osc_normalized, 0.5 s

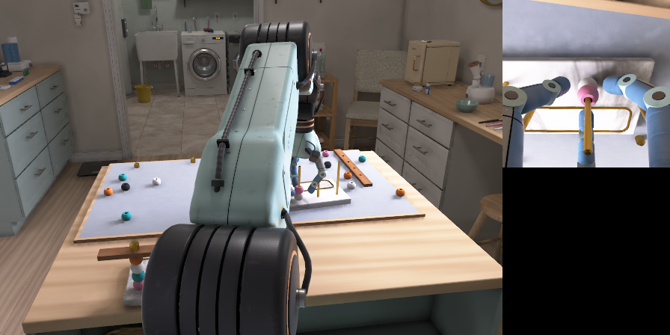R 392 -544 60, 0 -1 -100, 85 53 0, 40, tips 0 -28 147, 25 15 147, -24 14 147. Base. Camera -260 193 516, 69 -61 -38, -67 -74 -1

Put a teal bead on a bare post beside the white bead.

[0.022, 0.041, 0.435, 0.014, 0.002, 0.000, 0.43, 0.000, 0.000, 0.000, 0.000, 0.000, 0.000, 0.000, 0.000, 0.000, 0.000, 0.000, 0.000]
